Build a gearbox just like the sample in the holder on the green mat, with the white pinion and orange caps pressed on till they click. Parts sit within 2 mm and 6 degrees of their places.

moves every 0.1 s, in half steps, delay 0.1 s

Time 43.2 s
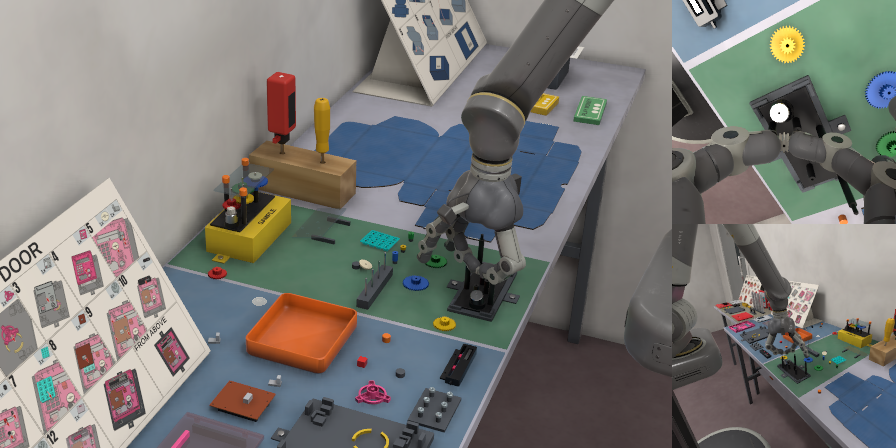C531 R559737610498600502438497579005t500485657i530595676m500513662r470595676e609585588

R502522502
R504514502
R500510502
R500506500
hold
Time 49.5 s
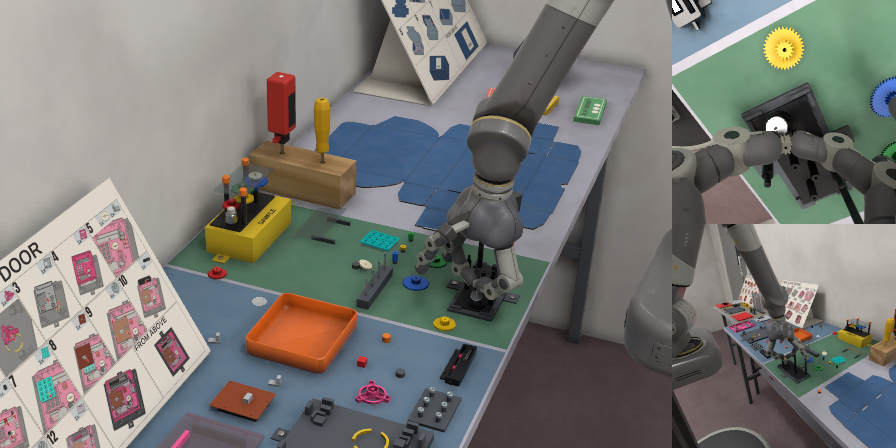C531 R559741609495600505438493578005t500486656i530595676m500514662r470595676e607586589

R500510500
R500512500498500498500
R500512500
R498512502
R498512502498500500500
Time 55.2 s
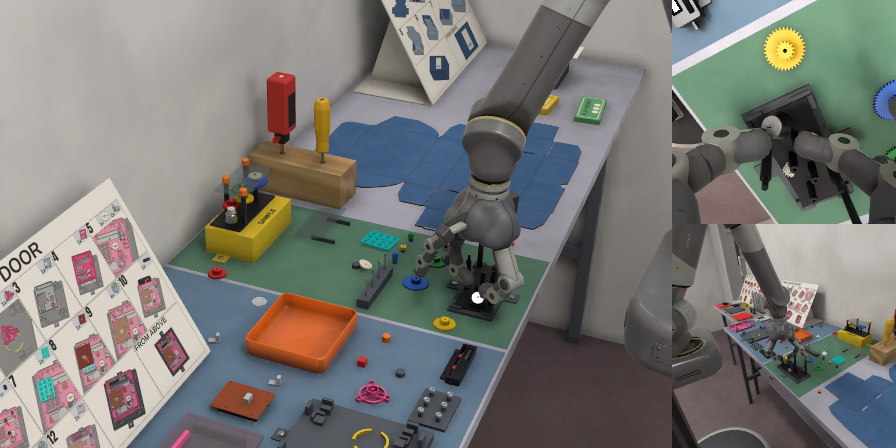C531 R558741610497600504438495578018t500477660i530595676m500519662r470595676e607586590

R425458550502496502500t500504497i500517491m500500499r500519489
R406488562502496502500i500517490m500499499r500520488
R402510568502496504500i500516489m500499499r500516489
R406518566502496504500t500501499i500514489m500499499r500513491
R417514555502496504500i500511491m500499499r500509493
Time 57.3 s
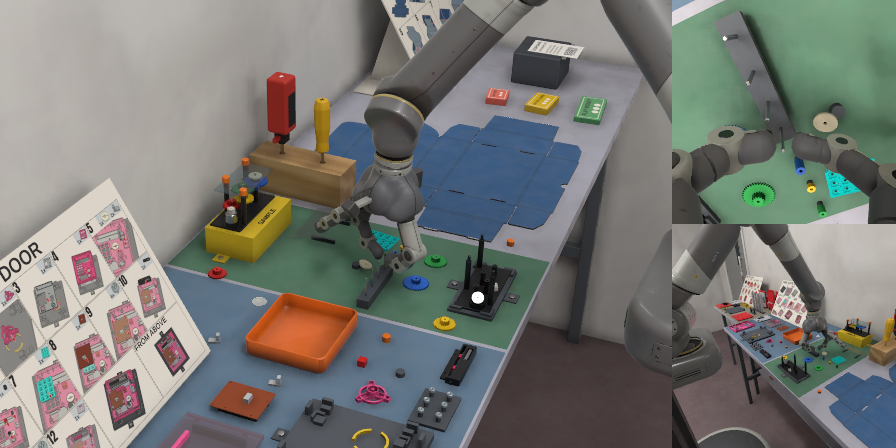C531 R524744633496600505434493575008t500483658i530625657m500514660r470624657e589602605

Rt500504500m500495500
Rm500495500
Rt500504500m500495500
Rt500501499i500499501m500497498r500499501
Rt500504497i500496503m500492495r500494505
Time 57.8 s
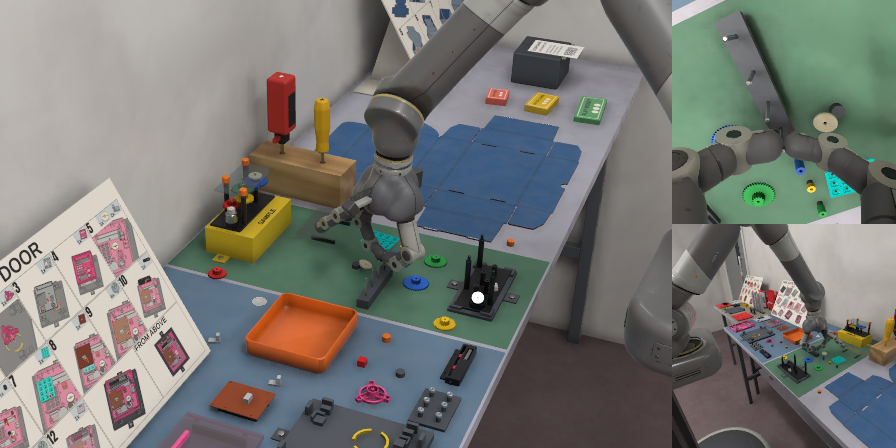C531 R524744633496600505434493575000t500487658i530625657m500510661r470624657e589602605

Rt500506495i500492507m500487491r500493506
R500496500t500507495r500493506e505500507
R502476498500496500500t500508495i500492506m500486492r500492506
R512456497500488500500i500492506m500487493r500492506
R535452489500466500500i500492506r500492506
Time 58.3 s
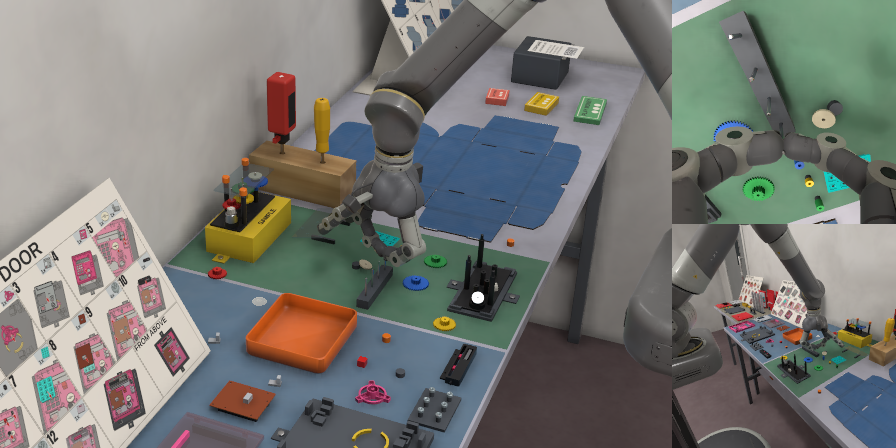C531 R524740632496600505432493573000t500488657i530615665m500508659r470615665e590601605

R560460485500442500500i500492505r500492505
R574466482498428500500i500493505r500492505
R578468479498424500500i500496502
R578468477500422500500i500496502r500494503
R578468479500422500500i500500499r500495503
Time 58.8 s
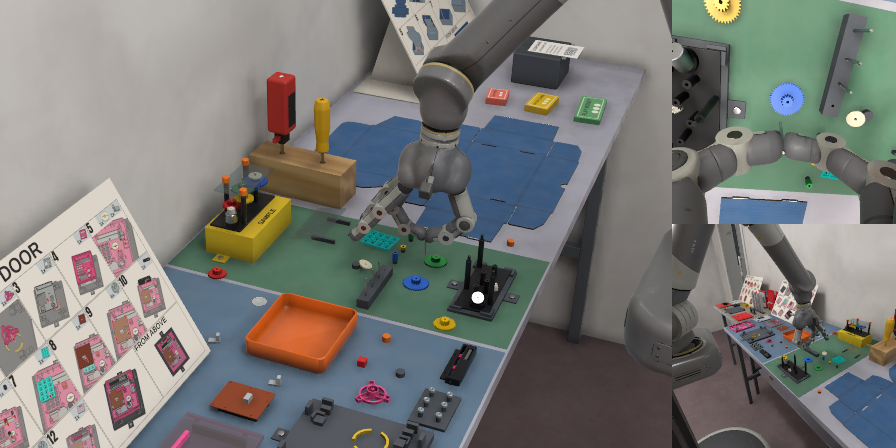C531 R542730627493600502403492522000t500488657i530606671m500508659r470605672e608591602

R574468480498426500500
R566472482496434500500r500496502
R551478486498450498500
R535486491498466498500
R516494495498482498500
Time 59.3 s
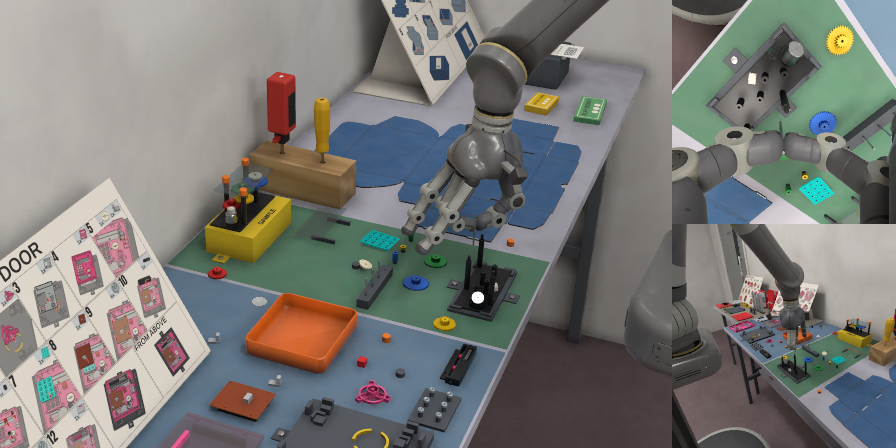C531 R559722622493600498407492463000t500488657i530601675m500508659r470598675e625583594

R504498500r500498500
hold
Rr500498501
hold
hold
R505516492
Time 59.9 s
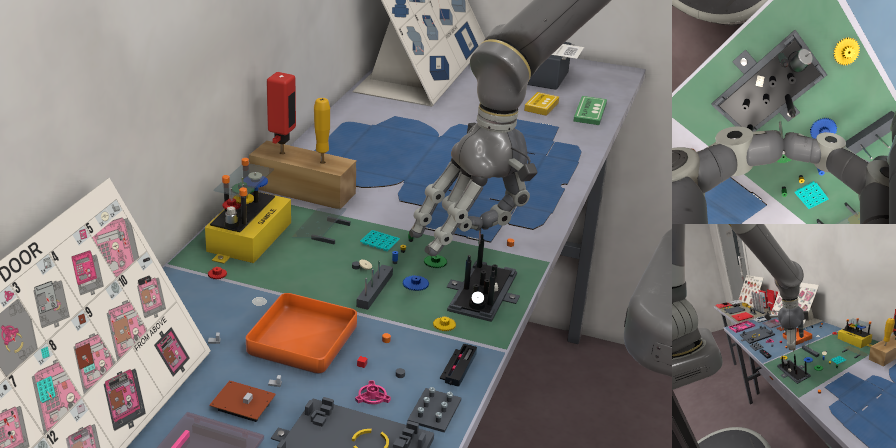C531 R560722622493600497409493459000t500488657i530601675m500508659r470596676e627583593

R511532485e501508516
R516544479e496510520
R518546479e488508519
R514540483e486508517
R509530491502500500500e489506513
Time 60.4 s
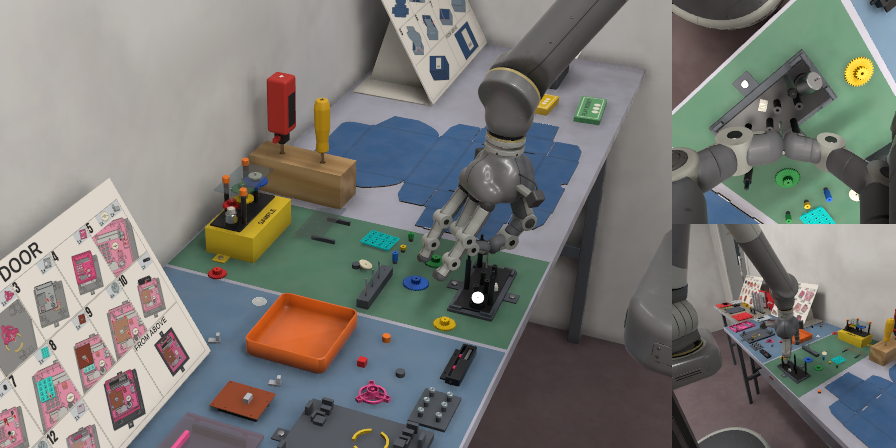C531 R564732618494600497409493459000t500488657i530601674m500508659r470595676e625585597

R504514496
hold
hold
R500504502
R500508504500500502500
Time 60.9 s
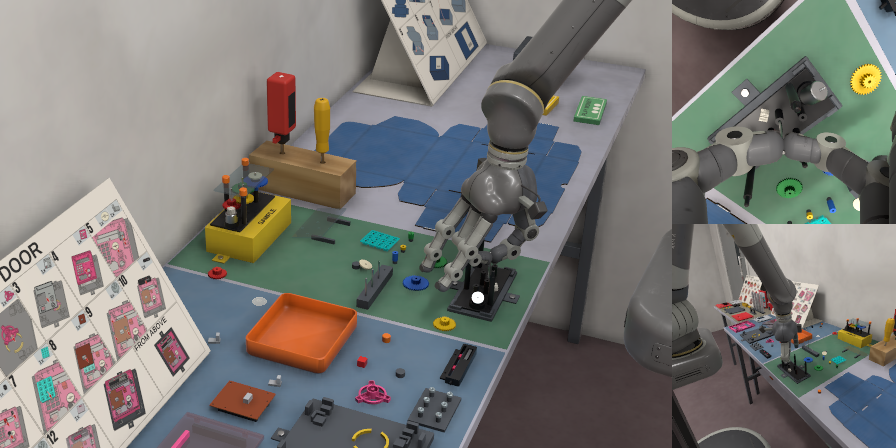C531 R564735617493600497409493459000t500488657i530601674m500508659r470595676e624586599

R498510504
R498508504
R498506502
R500504500
hold
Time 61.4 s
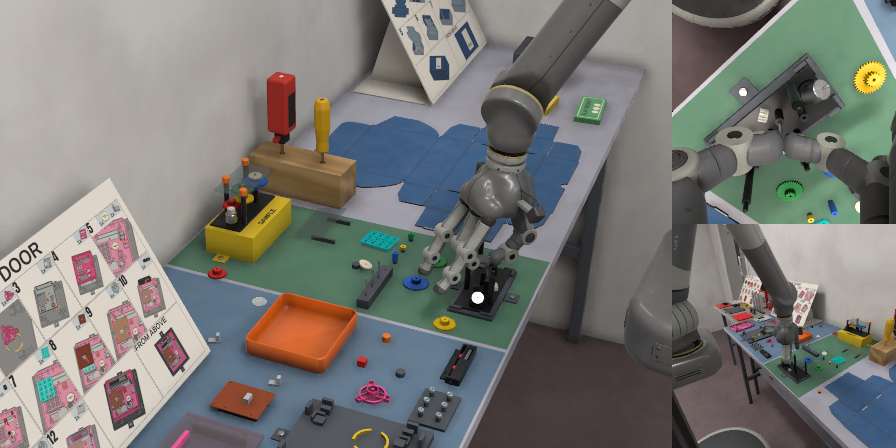C531 R564737618493600497409492459000t500488657i530601674m500508659r470595676e623587602

hold
R500512500
R500520498
R500514500
R500504500
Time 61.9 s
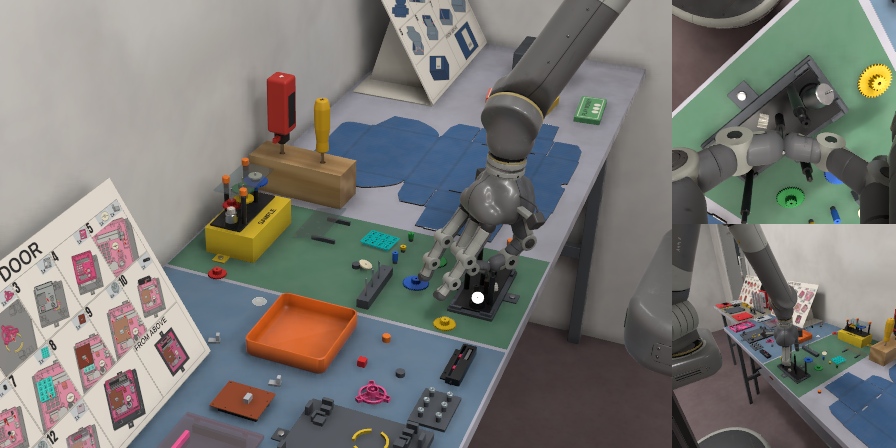C531 R564740618493600497409492459000t500488657i530601674m500508659r470595676e621588603

hold
hold
Rt500505497i500506497m500490494
Rt500502499i500502499m500496498
R500500500t500499500i500499500m500501500
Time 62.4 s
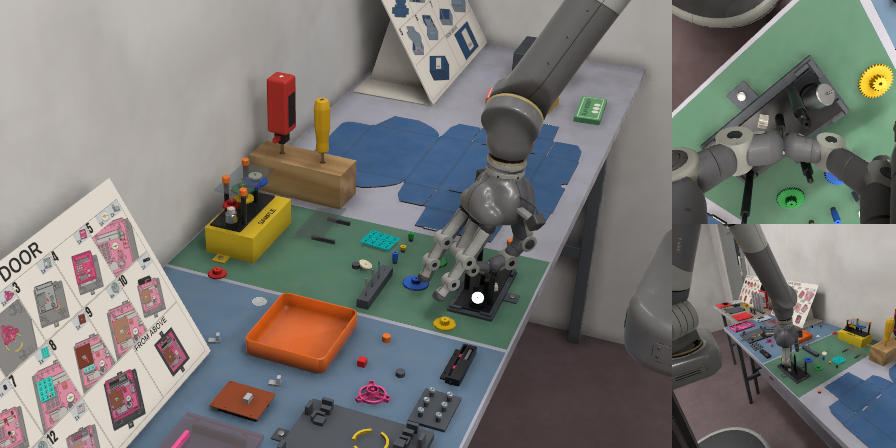C531 R564740618493600497409492459000t500488657i530604673m500508659r470595676e621588604

Rt500498500m500502500
Rt500496500i500498501m500503500
R500500500t500495500i500497502m500504500
Rt500493501i500510494m500507500r500514492
Rt500496500i500514491m500505500r500520488
Rt500498500i500520486r500521487
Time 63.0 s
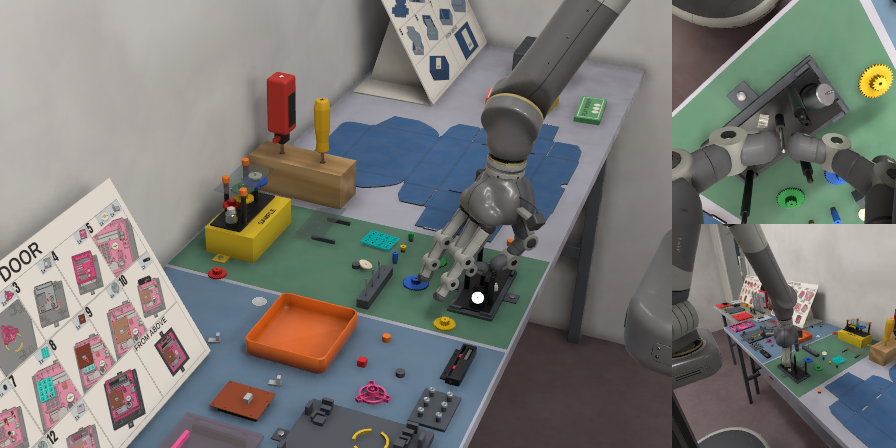C531 R564740618493600497409492459008t500483657i530602674m500514660r470597675e621588603

Ri500513490r500516489
Ri500510492r500511491
Ri500505496r500507494
Rt500500501i500505496r500505496
Ri500504496
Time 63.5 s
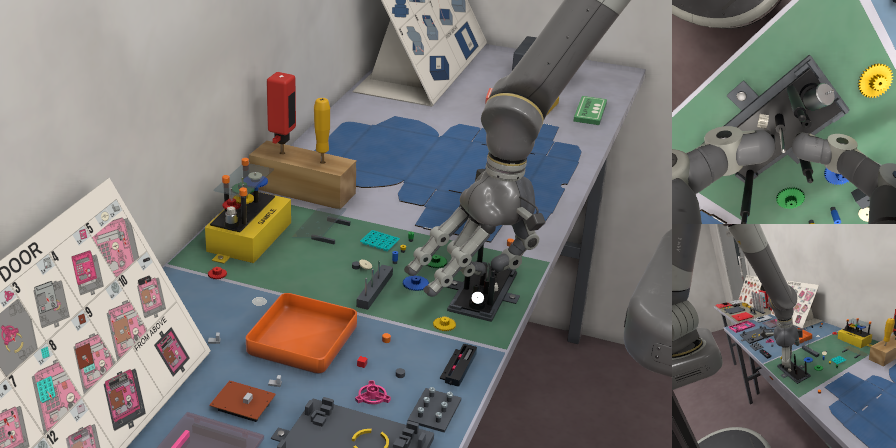C531 R564740618493600497409492459013t500480657i530620661m500517660r470622659e621588603

Ri500503497
R500496500i500503497m500501500
R500478502i500505496
R493458507
R475450528502498498500
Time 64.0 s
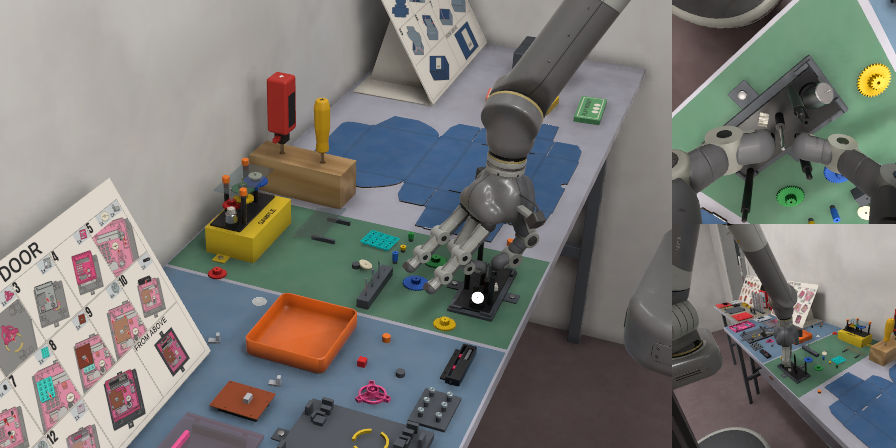C531 R564738618493600497409492459013t500480658i530622660m500517660r470625657e622587602

R453458552500498496500i500501499
R435488573500498496500
R427518582500498496500
R424532584503498494500
R424534584503498494500
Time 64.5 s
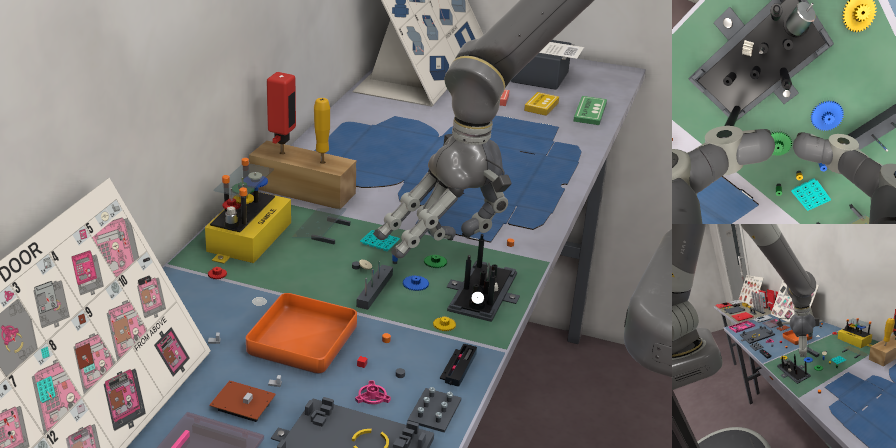C531 R549732635496600498410495457014t500480658i530625657m500518660r470625657e615595613

R429530578504498496500
R440528569504498498500
R460530547504498498500e467546535
R478530524
R491520509
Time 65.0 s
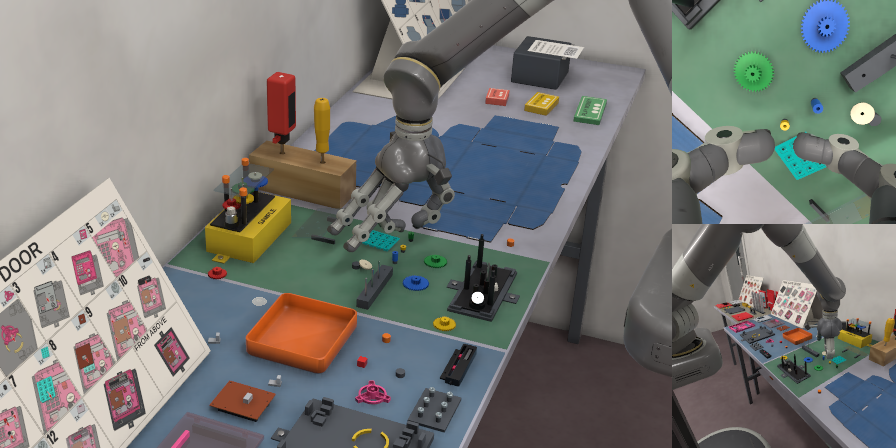C531 R533741652500600499410500456014t500480658i530625657m500518660r470625657e603609625

R498506502
hold
hold
R500518500
R502534500
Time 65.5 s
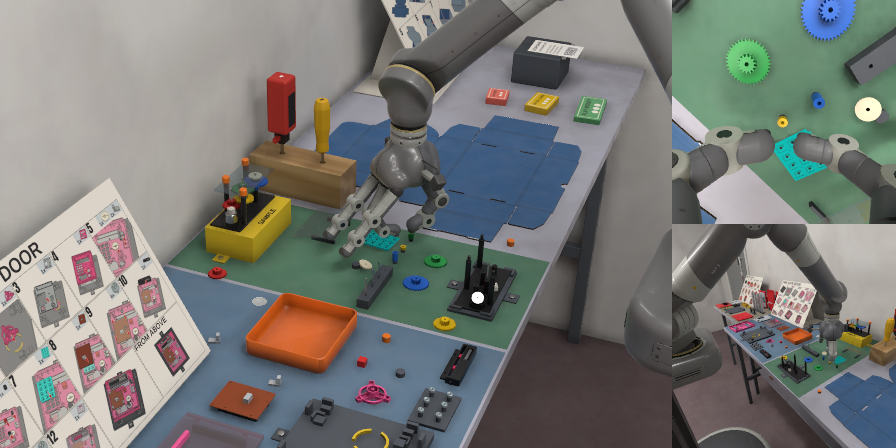C531 R533742653500600500410500455014t500480658i530625657m500518660r470625657e603610625

R502536500
R500526500
R500514500
R500504500500500500500
R500500500
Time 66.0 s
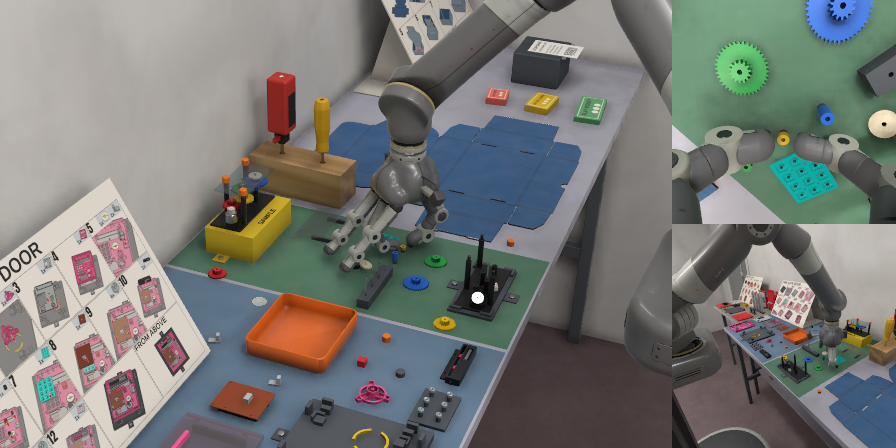C531 R533750653500600500410500456014t500480658i530625657m500518660r470625657e601613627

hold
Rt500504500m500496500
Rt500505500m500495500
Rt500505500
Rt500504500m500495500
Rt500504500m500495500
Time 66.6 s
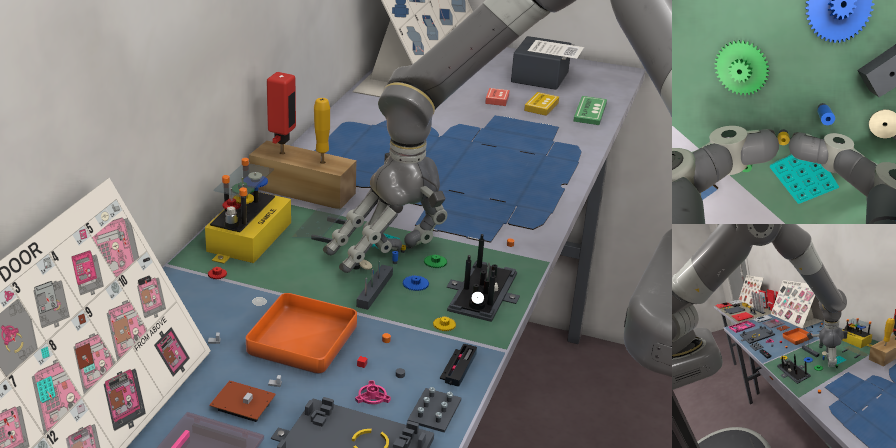C531 R533750653500600500410500456006t500484658i530625657m500514660r470625657e601613627

Rt500504500m500495500
R500496500t500500499m500499499
R500478498t500501498i500496503m500496497r500497502
R505452494t500502497i500493506m500495496r500493506
R518428481t500504497i500493506m500494497r500492507
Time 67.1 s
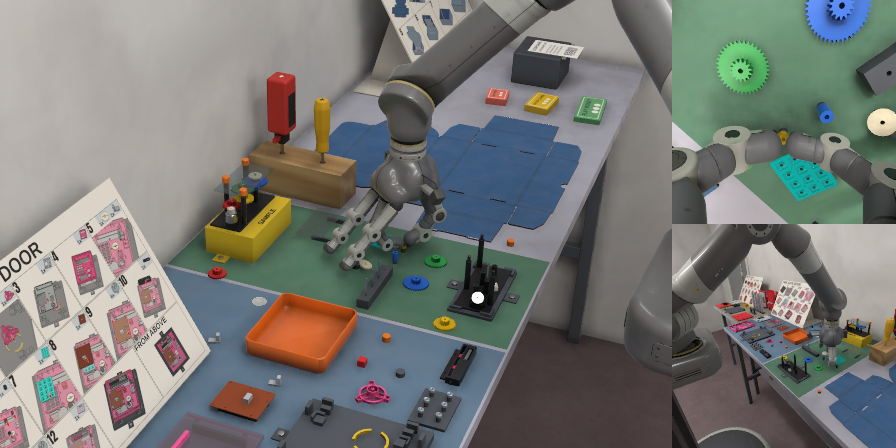C531 R533748653500600500410500455002t500486659i530624657m500511660r470624658e601612626

R535418463500502500500t500504498i500492506m500495498r500492506
R554432438i500492506r500492506
R569454422498502498500i500492506r500494505
R578472413498504498500i500492505r500492505
R580482409i500492505
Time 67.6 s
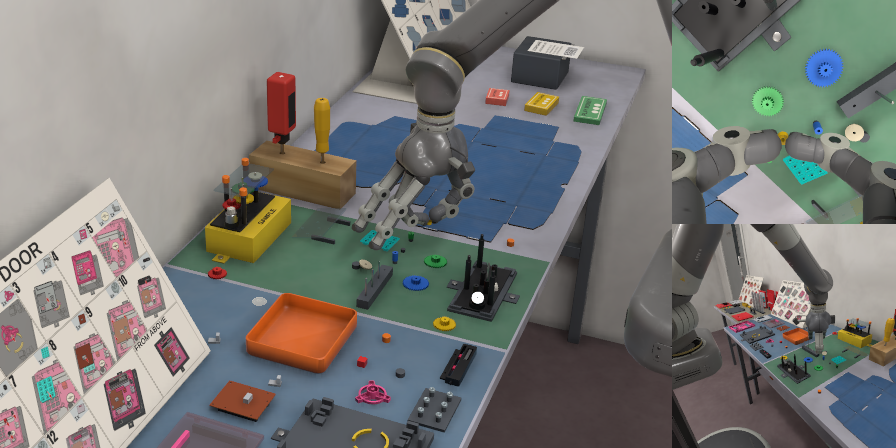C531 R544730640499600501410500456002t500486658i530613666m500511660r470613667e613595612

R576486414498502500500i500494504r500496502
R567490426498502500500i500493504r500496502
R547504448m500494497r500495503
R527516468498502498500i500497501r500494503
R511514487i500498501
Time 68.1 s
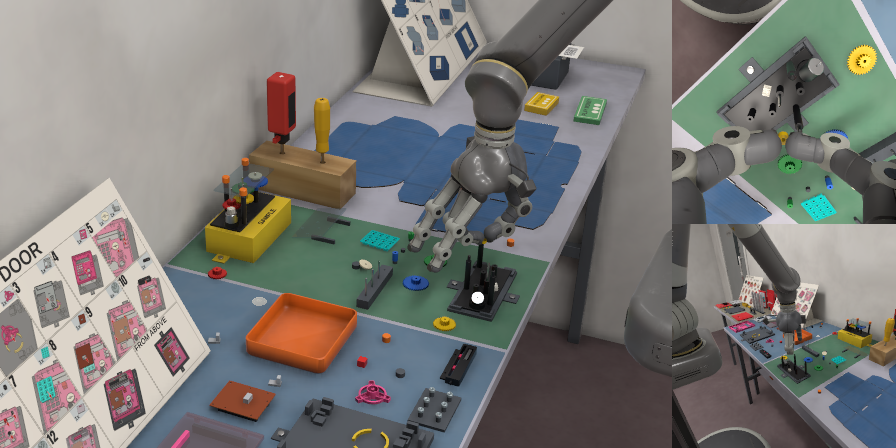C531 R563727620499600501409499459002t500486658i530602673m500511660r470604672e622583593

R504506496
hold
R500500500
hold
hold
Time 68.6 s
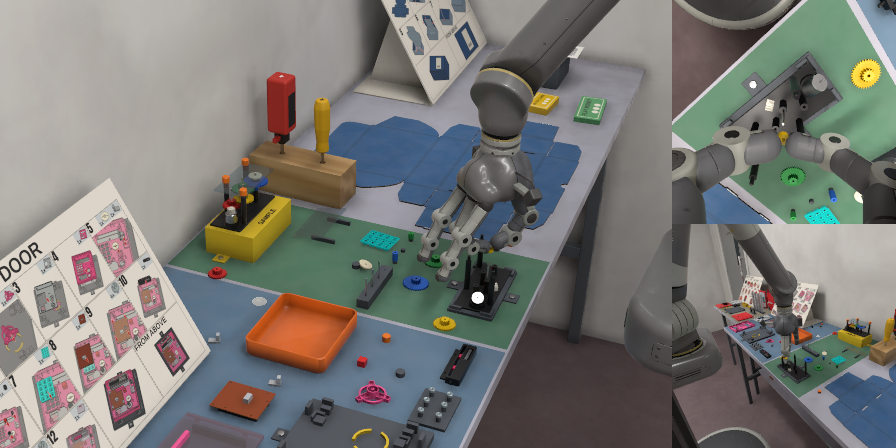C531 R564729618500600500409500459002t500486658i530600674m500511660r470600674e622583594

R500514498e498508518
R502528496498500500500
R500526500
R498516502
R500512502
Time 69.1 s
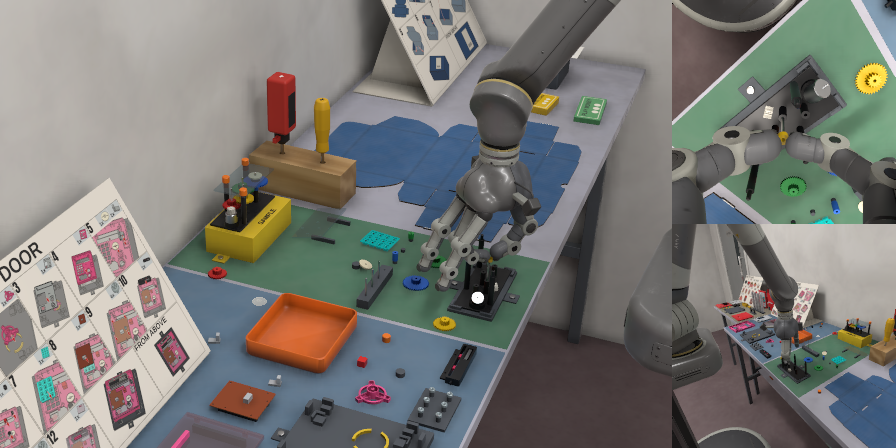C531 R564734618500600499409500459002t500486658i530600674m500511660r470600674e620586599

R500510502
hold
hold
hold
R500512500
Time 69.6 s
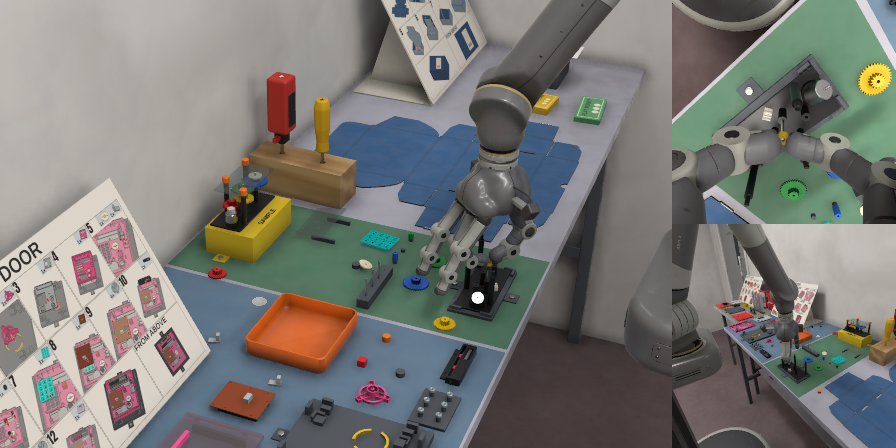C531 R564735618500600499409500459002t500486658i530600674m500511660r470600674e620587600

R500524500
R500528500
R500524500
R502520500
R500516500
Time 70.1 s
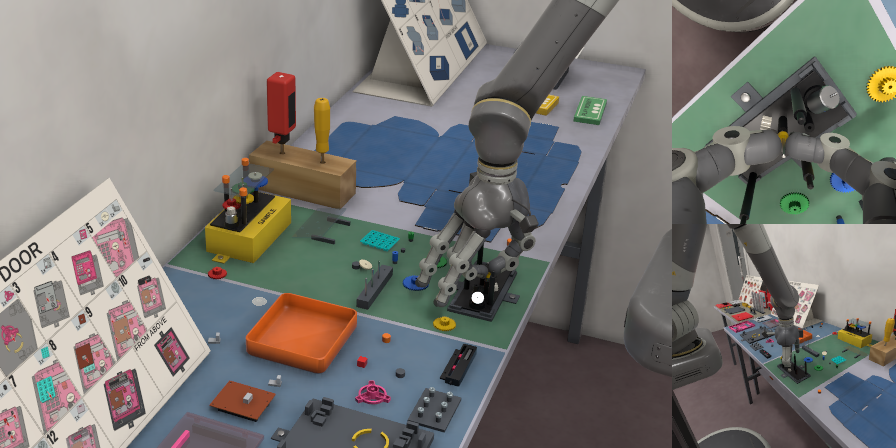C531 R564741618500600499409500459002t500486658i530600674m500511660r470600674e616589604

R500510500
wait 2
Rt500502499m500497498
R500500500t500499500m500499500
Rt500498500m500502500
Rt500497500m500503500
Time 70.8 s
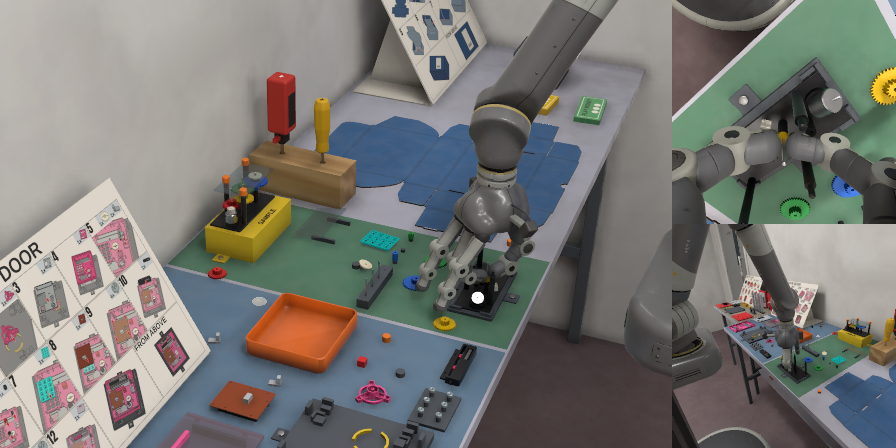C531 R564743618500600499409500459002t500486658i530600674m500511660r470600674e615590605

Rt500496500m500505500
Ri500510494m500505500r500510494
Ri500516490r500516490
Ri500516490r500516490
Ri500515489r500513491
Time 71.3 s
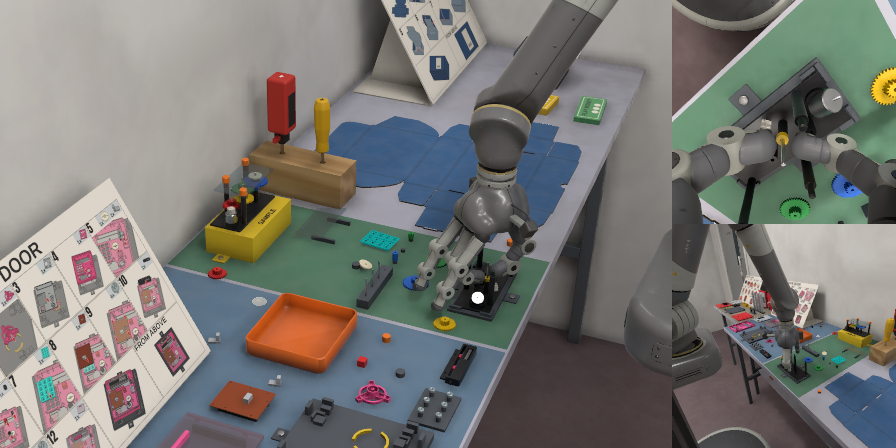C531 R564743618500600499409500459012t500482658i530608670m500517660r470607669e615590605

Ri500510492r500510492
Ri500507494r500508494
hold
Ri500502498
hold
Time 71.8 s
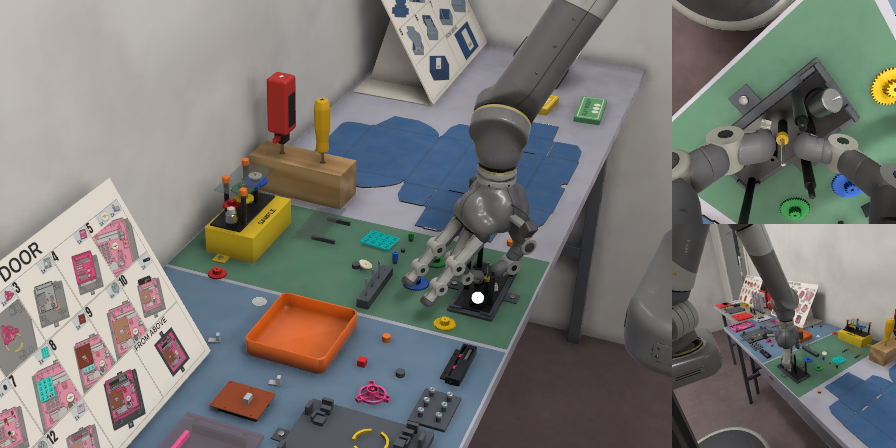C531 R564743618500600499409500459013t500481658i530624658m500517660r470625657e615590605

hold
R500478500t500499500
R496454500
R480440504500506502500
R455442510500512502500
R422468517498520504500
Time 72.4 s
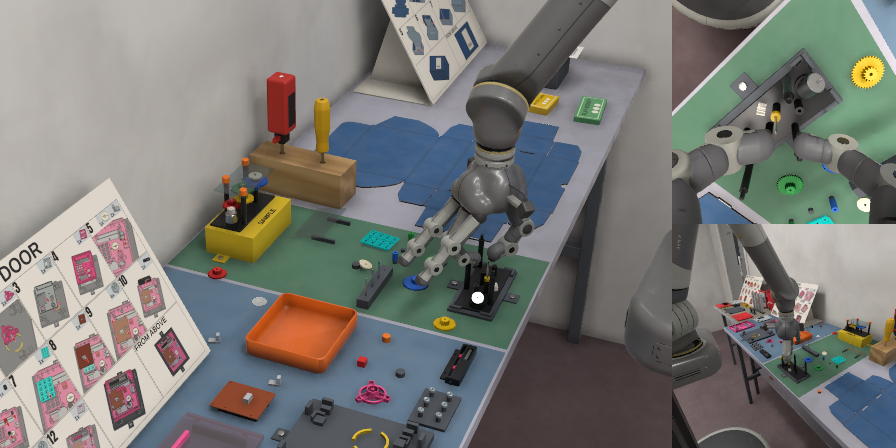C531 R561733619499600500408499462013t500480658i530624657m500517660r470624657e619587600

R396496521497528506500
R386512522497530506500
R388512520499530506500
R396510519499528508500
R410512518501524508500
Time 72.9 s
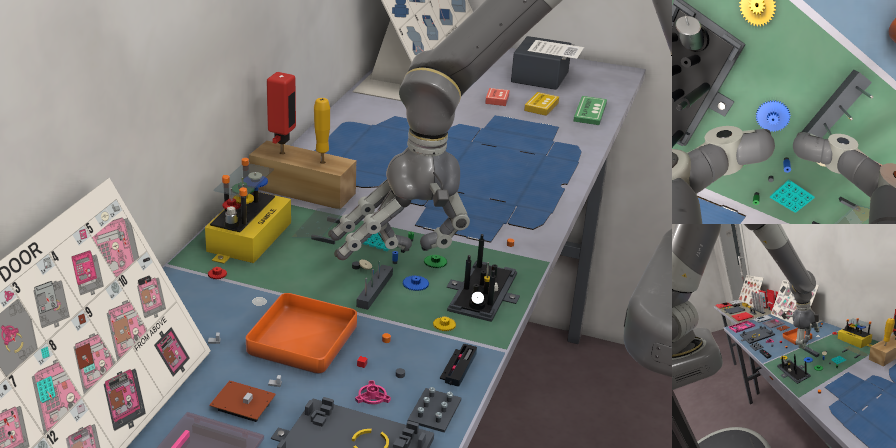C531 R532732624494600499401494487014t500480658i530624657m500517660r470624657e607593606

R439518513501516506500
R467522505502508504500
R488516505
hold
hold
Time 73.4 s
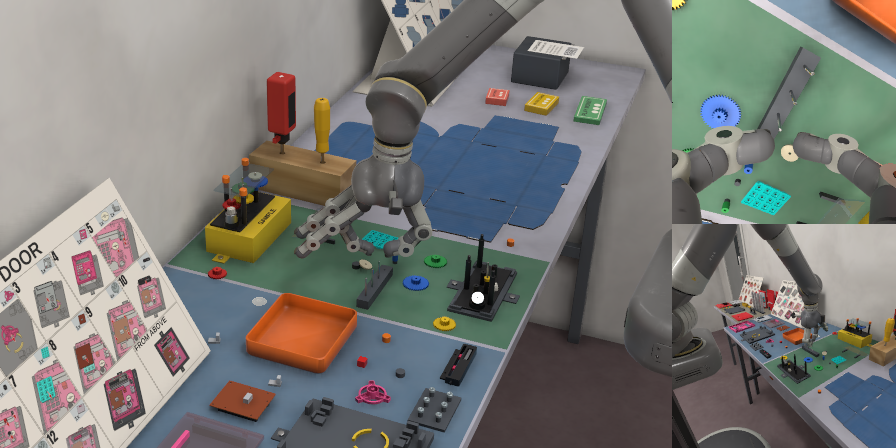C531 R521737626491600500400491498014t500480658i530624657m500517660r470624657e597600610

hold
hold
R500518498498500498500e497514516
R500534498496500498500e488524525
R500536500496500498500
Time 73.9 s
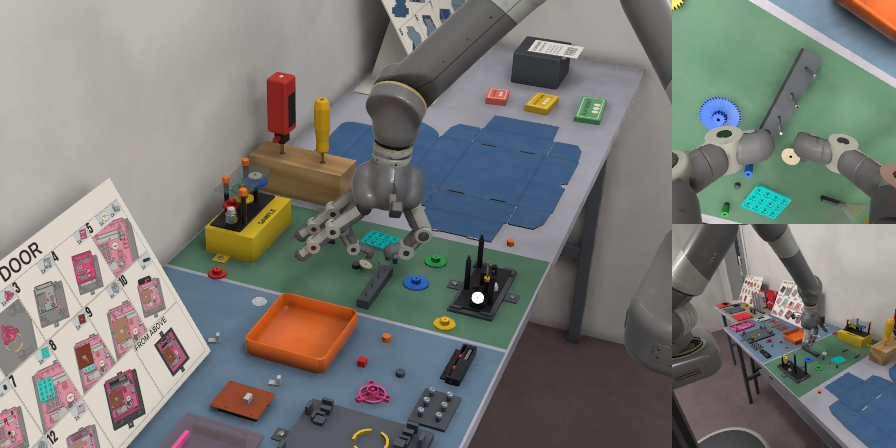C531 R521739626492600499400492498014t500480658i530624657m500517660r470624657e597601611

R500526500
R500514498
hold
hold
hold
Rt500505500m500495500
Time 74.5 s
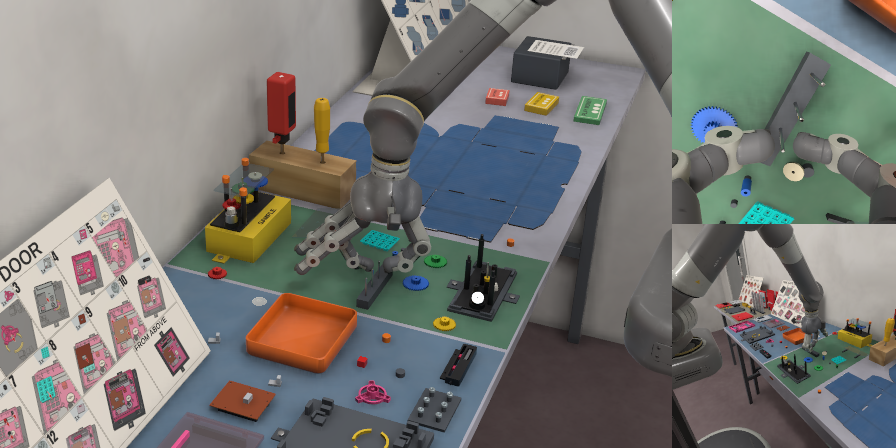C531 R521744626492600498400492498014t500480658i530624657m500517660r470624657e594605614

hold
Rt500505500m500495500
Rt500504500m500495500
Rt500504500m500495500
Rt500504500m500495500
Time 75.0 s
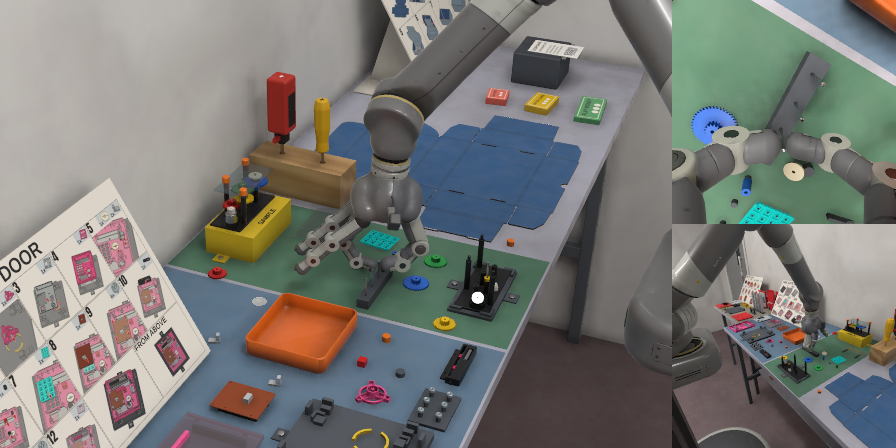C531 R521744626492600498400492498001t500486658i530624657m500511661r470624657e594605614

Rt500500499m500499499
Rt500502497i500498502m500494496r500499501
Rt500505496i500493506m500489493r500495504
Rt500508495m500486491r500492507
R502490500i500492506m500488493r500492506
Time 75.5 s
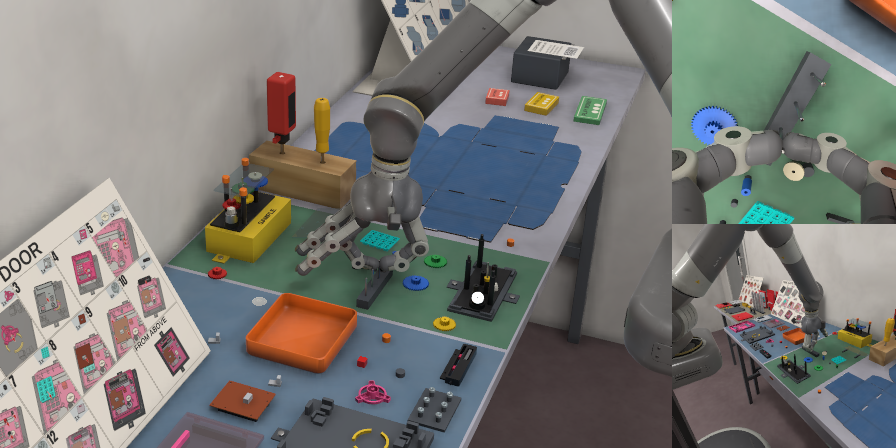C531 R521744626492600498400492498000t500487657i530621660m500508659r470622660e594605614

R502468500t500508496i500492506m500488493r500492506
R522454498i500492506r500492506
R555450493i500492505r500492505
R583452489i500492505r500492505
R598452487500500500500i500492505r500492505
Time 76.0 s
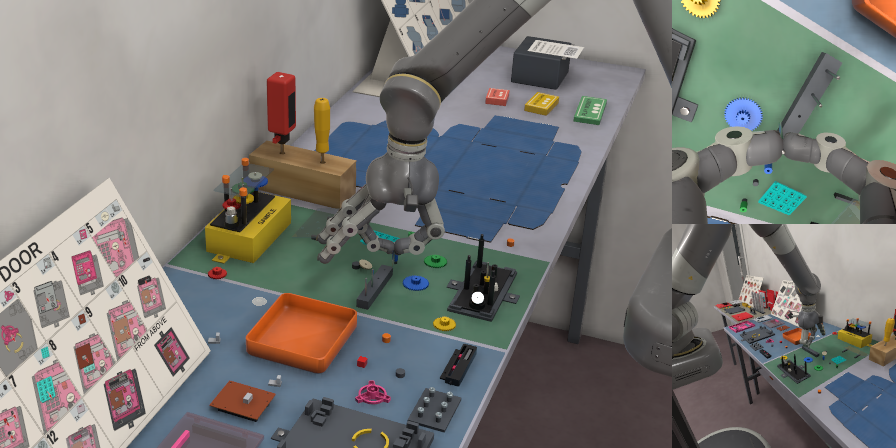C531 R529734625492600498400492498000t500488657i530609669m500508659r470609669e601598610

R597456489502500500500i500492505r500492505
R589460490i500492505r500493504
R573468490
R553476493
R530486497r500498501
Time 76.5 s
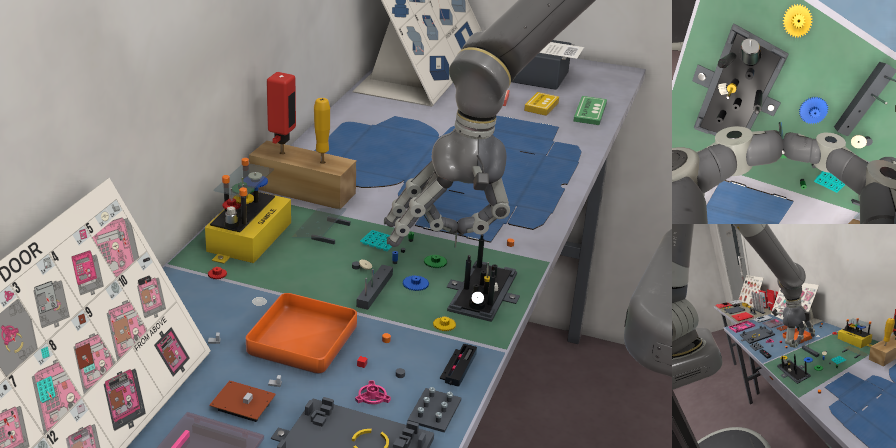C531 R552723622491600500400491498000t500488657i530599675m500508659r470599675e620584595

R512494499
hold
hold
R505514488
R512532477
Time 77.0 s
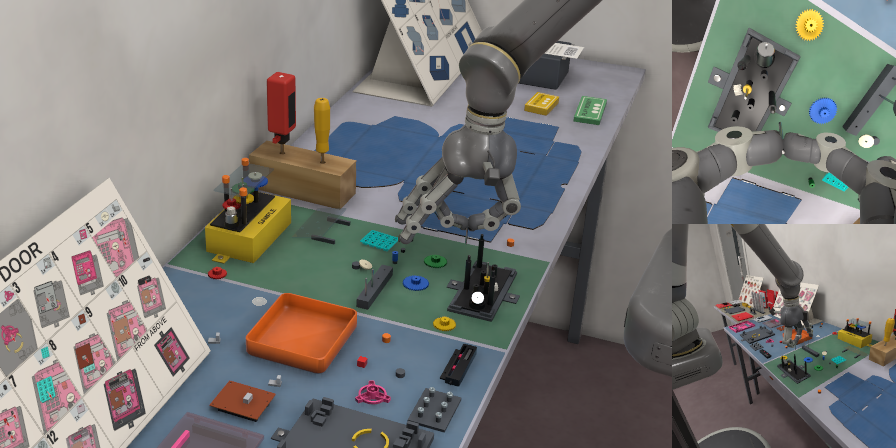C531 R555722622492600499400492498000t500488657i530598675m500508659r470598675e623582592

R517544469
R519548466502500500500
R514540473
R507528485
R503514494
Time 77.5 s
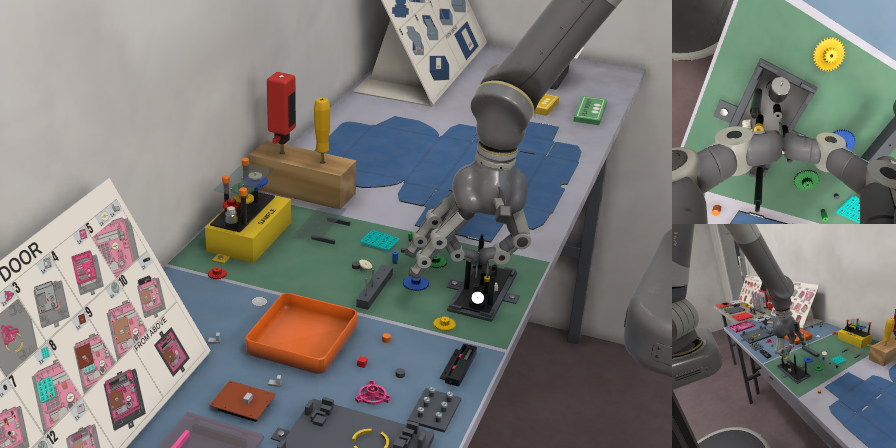C531 R559734614492600500400492498000t500488657i530598676m500508659r470598675e618584594

hold
hold
R500504500
R500508502
R500508502
R502508502
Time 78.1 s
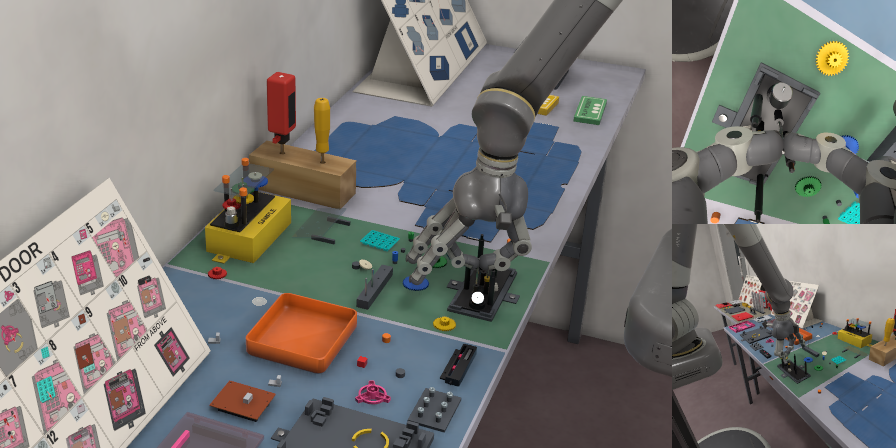C531 R559735614492600500400492497000t500488657i530598676m500508659r470598675e617585595

R502506502
R500504502
R498502500
hold
hold
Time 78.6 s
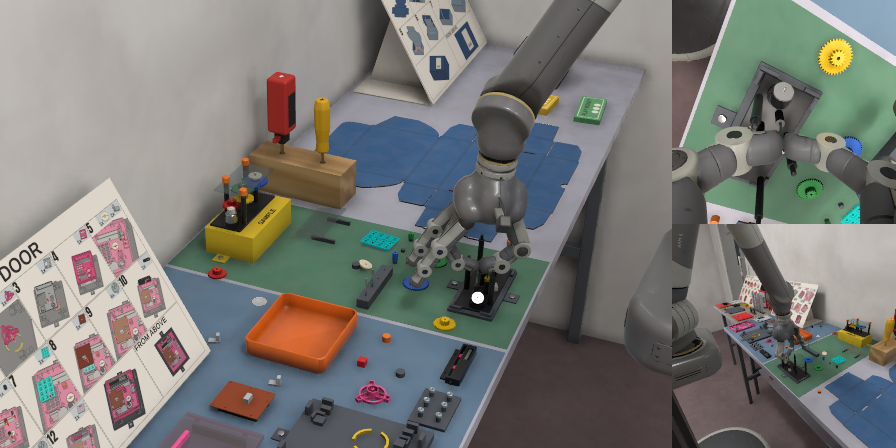C531 R559737614492600500400492498000t500488657i530598676m500508659r470598675e617586597

hold
R500510500500500502500
R500520500
R502516500
hold
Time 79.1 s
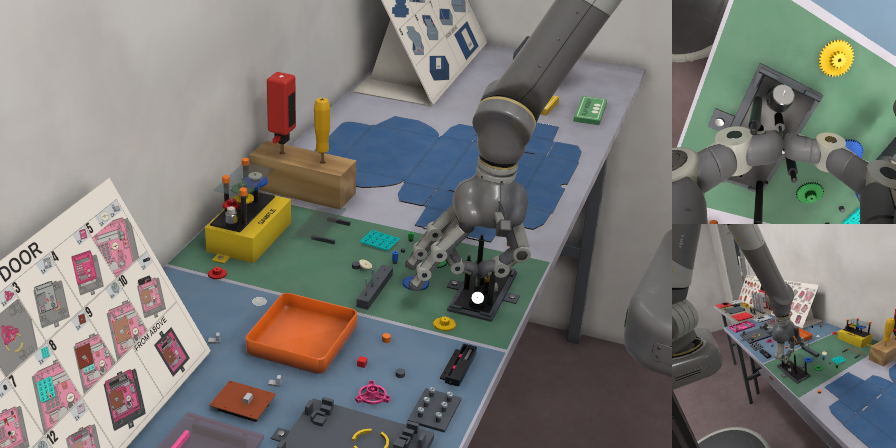C531 R559739614491600500400491498000t500488657i530598676m500508659r470598675e615587598

R500500498
hold
Rt500506497m500490495r500499500
Rt500502499m500497498
R500498500t500499500m500501500r500501500
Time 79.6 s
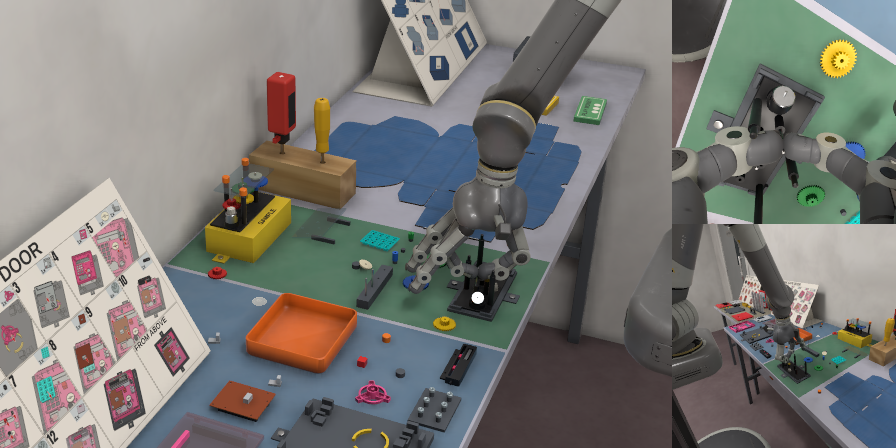C531 R559740614491600500400491498000t500488657i530598676m500508659r470598675e615587598

Rt500498500m500502500r500501500
Rt500496500m500503500
Rt500495500m500503499
Rt500493501i500513492m500506500r500513492
Rt500495500i500519487r500515491
